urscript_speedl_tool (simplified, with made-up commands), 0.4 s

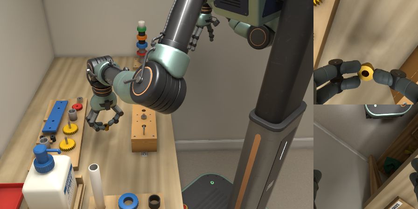R 220 563 1269, 0 100 0, -73 0 -68, 126, tips 0 -75 146, 12 74 147, -12 74 147. L -173 665 773, -3 100 -1, 87 3 49, 15, tips 0 18 129, 12 -14 130, -12 -14 130. Base. Camera 751, 1 59 81, 100 -1 0

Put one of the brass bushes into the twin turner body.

right: speedl(in_tool([0.000, 0.000, 0.000, 0.00, 0.00, 0.00]), a=5)
right: rq_move(0)
right: set_thumb([0.000, 0.000, 0.000])
right: set_index([0.000, 0.000, 0.000])
right: set_middle([0.000, 0.000, 0.000])
left: speedl(in_tool([0.046, 0.236, -0.033, 0.01, 0.02, 0.59]), a=5)
left: rq_move(254)
left: set_thumb([0.000, 0.000, 0.000])
left: set_index([0.000, 0.000, 0.000])
left: set_middle([0.000, 0.000, 0.000])
set_base([0.000, 0.000, 0.000])
